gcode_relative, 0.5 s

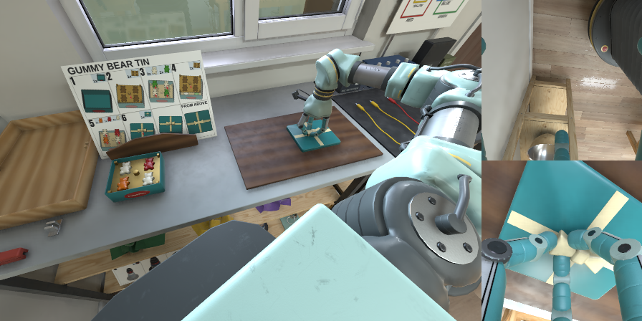R 361 -584 40, 0 0 -100, -36 -93 0, 13, tips 0 -13 145, 13 7 145, -13 7 146. L 223 429 169, 0 0 -100, 30 -95 0, 142, tips 0 82 147, 71 -41 147, -71 -41 147. Base. Head -37 50. Camera 84 -47 524, 51 -39 -77, -61 -80 0

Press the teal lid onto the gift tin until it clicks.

T1 G91 G1 X-0.2 Y0.1 Z23.2 A0.0 B0.0 C0.0 S0.0
